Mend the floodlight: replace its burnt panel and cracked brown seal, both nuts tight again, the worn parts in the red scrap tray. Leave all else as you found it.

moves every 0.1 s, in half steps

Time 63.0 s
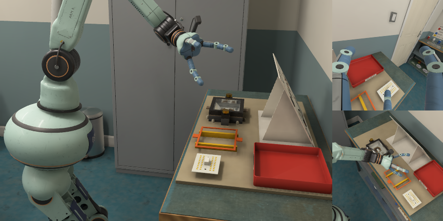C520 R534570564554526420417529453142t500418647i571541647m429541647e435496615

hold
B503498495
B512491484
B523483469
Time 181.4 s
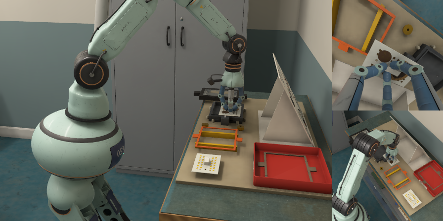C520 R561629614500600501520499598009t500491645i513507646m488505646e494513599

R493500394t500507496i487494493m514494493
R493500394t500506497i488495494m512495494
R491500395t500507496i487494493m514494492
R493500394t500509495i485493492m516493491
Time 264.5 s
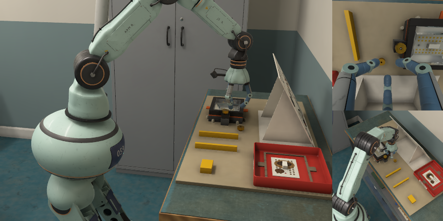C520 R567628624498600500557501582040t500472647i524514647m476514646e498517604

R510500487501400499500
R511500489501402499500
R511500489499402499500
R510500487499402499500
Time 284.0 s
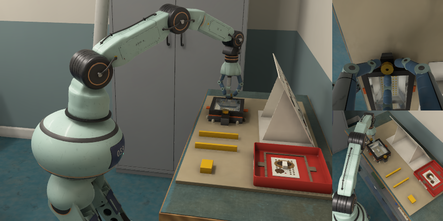C520 R571637689500600500577500437036t500474646i523513646m477513646e506547638

R500500500499390499500
R500500500499392499500
R500500500500388500500
R500500500500390500500
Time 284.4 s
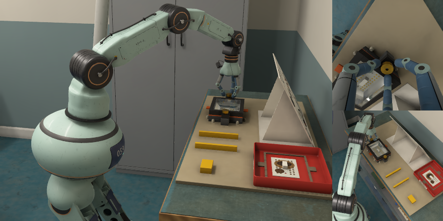C520 R571637689500600500599500514036t500474646i523513646m477513646e506547638

R500500500500390500500
R500500500499392499500
R500500500499392499500
R500500500500390500500
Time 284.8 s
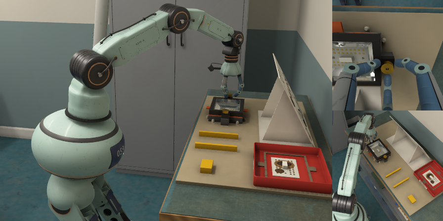C520 R571637689501600500557500582036t500474646i523513646m477513646e506546638

R500500500500392500500
R500500500499390499500
R500500500499392499500
R500500500499392499500
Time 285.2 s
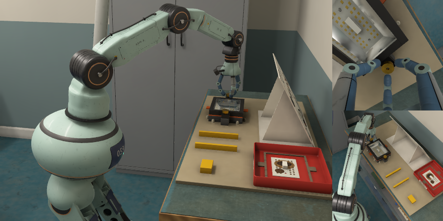C520 R571637689500600500478500598036t500474646i523513646m477513646e506546638

R500500500500392500500
R500500500500390500500
R500500500499392499500
R500500500499392499500
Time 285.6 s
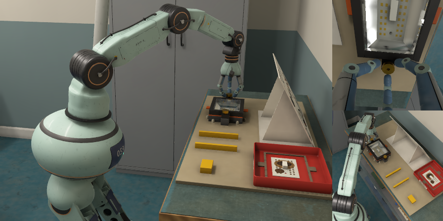C520 R572637689500600500414500551036t500474646i523513646m477513646e506547638

R500500500499390499500t500502500i497499500m502499500
R500500500500392500500t500504500i496498500m503498500
R500500500500394500500i496498500m503498500
R500500500500426500500t500504500i496498500m504498500
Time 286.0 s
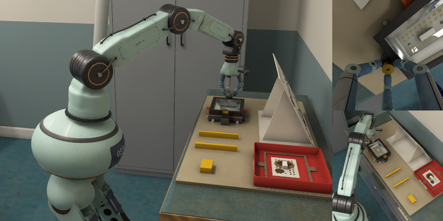C520 R571637689500600500404500472030t500478646i520511646m479512646e506547639

R500500500500470500500t500504500i496498500m504498500
Ri496498500
Rt500504500i501500500m504498500
R500500500500504500500t500505498i492495496m507496497
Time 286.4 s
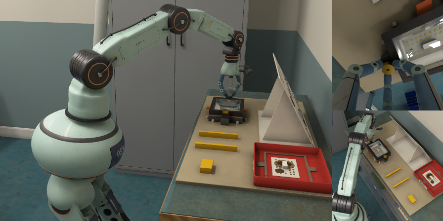C520 R571637689500600500408500460025t500481646i518510647m482511647e506547639

R500500500500538500500t500512494i482490490m516490491
R500500500500580500500t500514493i480488488m518489489
R500500500500604500500t500514493i479489488m519489489
R500498500500610500500t500516492i477488486m521487487
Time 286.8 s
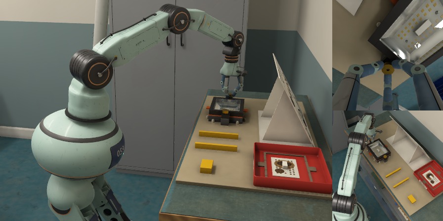C520 R571637689500600500400500509021t500482646i517509646m484510646e506547638

R500498500500608500500t500518490i475487484m523486485
R500498500500610500500t500519490i474486483m524485484
R500498500501610501500
R501498501501610501500
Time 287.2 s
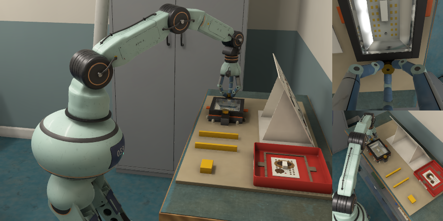C520 R571637689500600500438500579021t500482646i517509646m484510646e506547638

R501498501500610500500
R501498501500610500500
R501498501501610499500
R501498501501608499500
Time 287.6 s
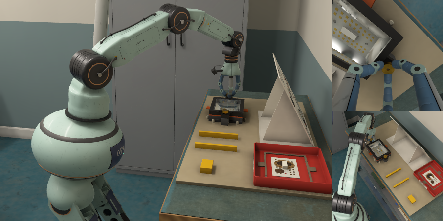C520 R571637689500600500516500599021t500482646i517508646m484510646e506546638

R501498501501610501500i473488483m522486485
R501498501501610501500
R501498501501610501500
R503498500500610500500
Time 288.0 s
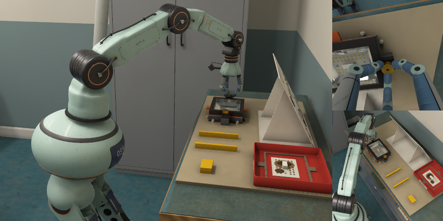C520 R571637689500600500583500556021t500482646i516509646m484509646e506547638

R503498500500612500500
R503498500501608499500
R503498500501610499500
R503498500500608500500
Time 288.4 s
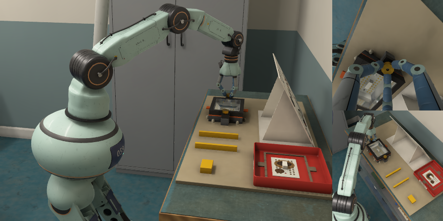C520 R571637689500600500597500477021t500482646i516509646m483509646e506546639

R503498500501610501500
R503498500501608499500
R501498499500610500500t500519489i476486484m524487484
R501498499500612500500
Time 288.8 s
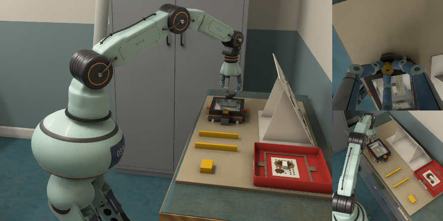C520 R571637689500600500549500413021t500482646i515509646m483509646e506547639

R501498499500610500500
R501498499500608500500
R501498499500610500500
R501498499500604500500t500517491i479488487m521489487
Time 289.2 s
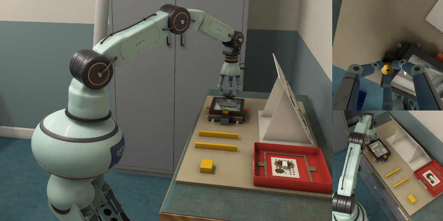C520 R571637689500600500470500405021t500482645i516509646m483509646e506547639

R501498499501574499500t500507497i491495496m509495496
R500498500501530499500t500499500i501500500m499500500
Rt500497500i502501500m498501500
R500500500t500495500i504502500m497502500
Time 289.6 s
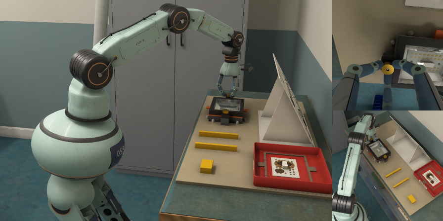C520 R571637689501600500441501420025t500480646i518510646m481510646e506546638

Rt500494500i505503500m496502500
Rm496502500
Rm498502500
R500500500499498501500t500499501
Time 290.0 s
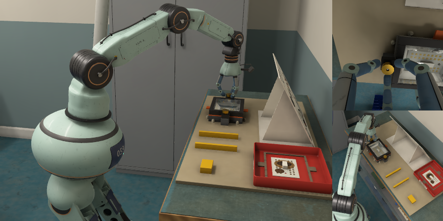C520 R571637689501600500441501419036t500474646i522513646m477513646e506546638

R500500500500464500500
R500500500500420500500
R500500500500396500500
R500500500500390500500
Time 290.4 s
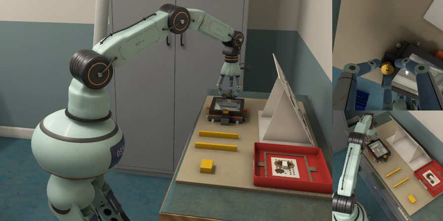C520 R571637689500600500486500401036t500474647i522513646m477513646e506547638

R500500500499390499500
R500500500499390499500
R500500500500392500500
R500500500500392500500
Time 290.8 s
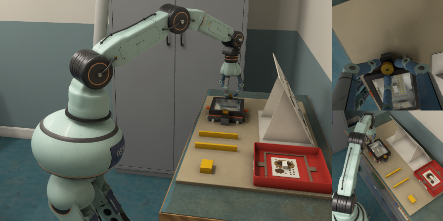C520 R571637689500600500563500422036t500474647i522513646m477513646e506547639

R500500500500390500500
R500500500500388500500
R500500500499392499500
R500500500499390499500
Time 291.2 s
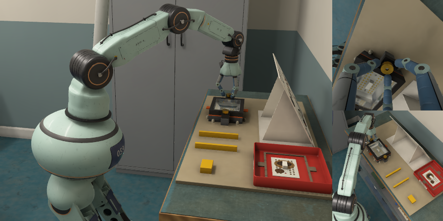C520 R571637689500600500600500494036t500474647i522513646m477513646e506546638

R500498500500392500500
R501500499500390500500
R500500500500390500500
R500500500499390499500
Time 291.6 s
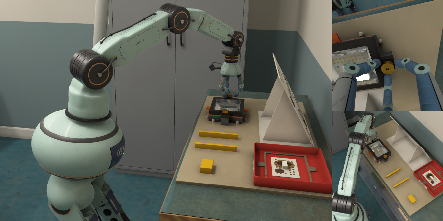C520 R571637689500600500572500569036t500474647i522513646m477513646e506546638

R500500500499392499500
R500500500499392499500
R500500500500392500500
R500500500500392500500
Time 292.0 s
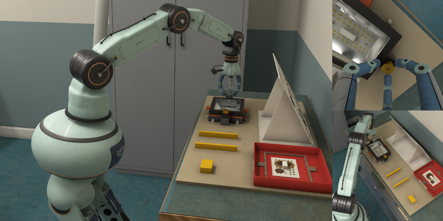C520 R571637689500600500499500600036t500474647i522513646m477513646e506546638

R500500500499390499500
R500500500499390499500
R500500500499392499500
R500500500499390499500
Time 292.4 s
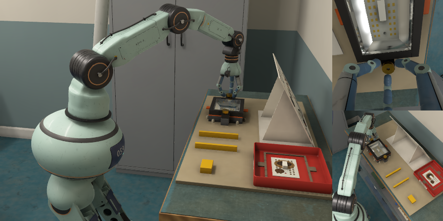C520 R572637689500600500426500567036t500474647i522513646m477513646e506546638

R500498500500390500500
R500500500500392500500t500504500i497498500m502498500
R500500500499390499500t500506500i496497500m504498500
R500500500499392499500
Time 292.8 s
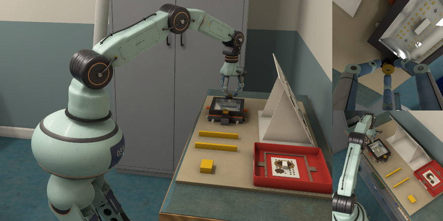C520 R571637689500600500400500491031t500477647i520512647m479512646e506547638

R500500500500428500500t500506500i496498500m504498500
R500500500500470500500t500505500i496498500m504498500
Rt500503500i496498500m504498500
Rt500504498i497498498m503498498
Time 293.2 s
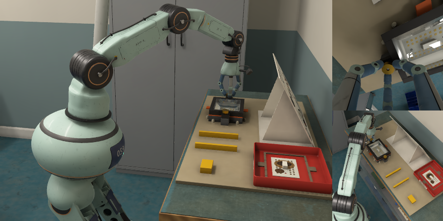C520 R572637689500600500408500460024t500481648i518510647m482511647e506547638

R500500500500504500500t500512494i487492492m513492493
R500500500500536500500t500519489i478487485m522487486
R500500500500580500500t500522488i474485483m525485484
R500498500501604501500i475486484
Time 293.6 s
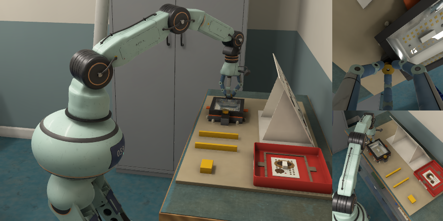C520 R572637689500600500401500488021t500483646i516509646m483511646e506547639

R500498500501610501500t500520489
R499498501500608500500
R499498501500610500500
R499498501500610500500
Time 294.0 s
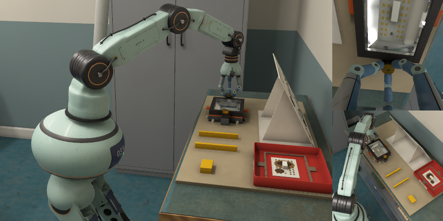C520 R571637689500600500424500565021t500483646i517509646m484511646e506546638

R501498501501608501500
R501498501501610501500
R501498501500610500500
R500498503500608500500i473487484m522484485
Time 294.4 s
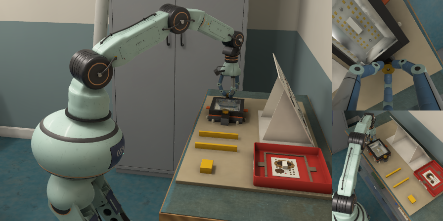C520 R571637689500600500496500600021t500483646i517508646m484511645e506547639

R501498501503608500500
R501498501503612500500
R503498503500610500500
R504498501500610500500
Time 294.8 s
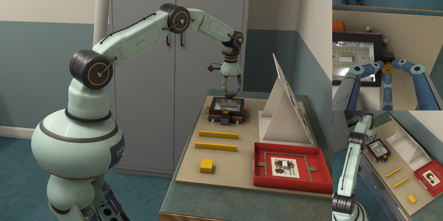C520 R571637689500600500570500571021t500482646i516509646m483509646e506546639

R503498500500608500500
R503498500501608499500
R503498500501610499500
R503498500501612501500
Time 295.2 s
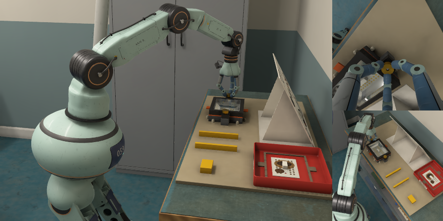C520 R571637689500600500600500498021t500482646i516509646m483509646e506546639

R504498499501612501500
R504498499500608500500
R501498499500608500500
R501498499500610500500
